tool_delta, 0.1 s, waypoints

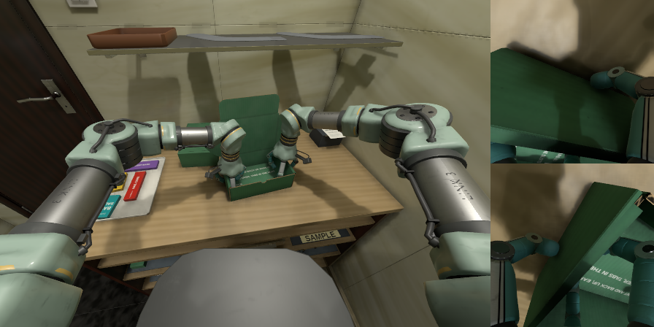R 145 498 485, -5 100 -1, -96 -5 -27, 38, tips 0 -26 133, 24 14 133, -23 15 133. L -58 515 432, -6 100 3, -95 -6 31, 48, tips 0 33 135, 27 -16 132, -27 -16 132. Base. Head 0 43. Camera 518, 0 68 73, 100 0 0

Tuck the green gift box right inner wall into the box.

R499497500498500500484t500499500i496497500m504496500 L501499518498501500522t500498500i513486508m485496507 B500500500 E498500
